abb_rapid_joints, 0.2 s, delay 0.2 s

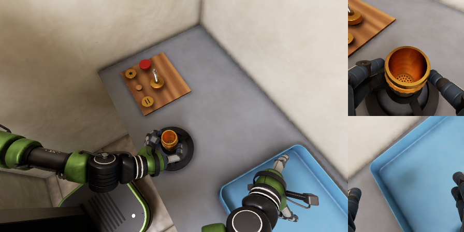R joints 24 8 90 44 -48 85, 655 -432 972, 57 -36 -74, -69 -69 -21, 126, tips 0 -75 146, 12 74 147, -12 74 147. L joints -53 4 83 -41 -36 165, 514 -112 910, 73 26 -63, 34 -94 0, 59, tips 0 39 145, 12 -38 147, -12 -37 146. Torso joints 734. Base. Camera 428 -285 1522, 24 34 -91, 75 -66 -5
T_ROB_R: MoveAbsJ [24.3,8.1,90.3,44.2,-48.2,84.5], vmax, fine, tool0;
T_ROB_R: g_MoveTo 126.1;
T_ROB_R: Set_thumb [0.0,-74.9,145.6];
T_ROB_R: Set_index [11.5,73.6,146.7];
T_ROB_R: Set_middle [-11.5,73.6,146.7];
T_ROB_L: MoveAbsJ [-52.9,4.3,83.0,-40.6,-35.6,165.3], vmax, fine, tool0;
T_ROB_L: g_MoveTo 59.1;
T_ROB_L: Set_thumb [0.0,38.6,145.0];
T_ROB_L: Set_index [11.5,-37.9,146.8];
T_ROB_L: Set_middle [-11.5,-37.4,146.4];
Set_torso [734.4];
Set_base [0.0,0.0,0.0];

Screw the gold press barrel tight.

T_ROB_L: MoveAbsJ [-52.6,3.9,83.4,-39.1,-34.8,163.4], vmax, fine, tool0;
T_ROB_L: g_MoveTo 48.7;
T_ROB_L: Set_thumb [0.0,33.6,145.0];
T_ROB_L: Set_index [11.5,-32.9,145.8];
T_ROB_L: Set_middle [-11.5,-32.4,146.4];
Set_base [0.1,0.0,0.0];
